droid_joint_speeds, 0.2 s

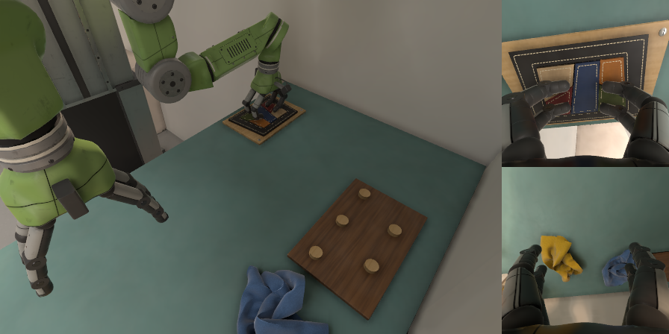R joints -15 -50 93 74 106 164 31, 370 -117 225, 0 0 -100, 0 100 0, 126, tips 18 -74 147, 18 74 147, -18 74 147, -18 -74 147. L joints 86 -24 15 110 132 128 136, 90 441 20, -4 -2 -100, -4 -100 2, 42, tips 19 29 131, 18 -29 130, -18 -30 131, -18 30 131. Torso joints 805. Base. Camera 639 -101 546, -53 47 -71, 66 75 0

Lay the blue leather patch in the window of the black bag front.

[0.00, 0.00, 0.00, 0.00, 0.00, 0.00, 0.00, 0.00, 0.000, 0.000, 0.000, 0.000, 0.000, 0.000, 0.000, 0.000, 0.000, 0.000, 0.000, 0.000, 0.04, -0.17, 0.47, 0.18, -0.55, 0.87, -0.64, 0.48, 0.000, 0.053, 0.067, 0.000, -0.050, 0.068, 0.000, -0.053, 0.072, 0.000, 0.048, 0.067, 0.000, 0.000, 0.000, 0.00]
